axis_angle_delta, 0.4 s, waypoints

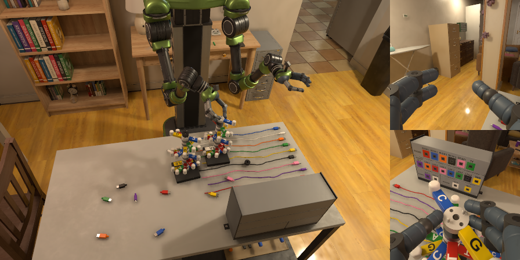R 655 -3 1042, 84 27 -46, 39 -90 18, 27, tips 0 -23 145, 12 20 146, -12 23 147. L 570 435 1099, 81 58 -2, 57 -81 -14, 44, tips 0 31 146, 12 -30 147, -12 -30 147. Base. Camera 1475 -298 1837, -68 15 -72, 19 98 2

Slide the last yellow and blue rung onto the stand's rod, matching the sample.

right position: -0.1 0.0 -1.3; gripper: 1.2; thumb: 0.0 0.4 -0.1; index: 0.0 0.0 0.0; middle: 0.0 -0.6 -0.2
left position: 0.0 0.0 0.0; thumb: 0.0 0.0 0.0; index: 0.0 0.0 0.0; middle: 0.0 0.0 0.0
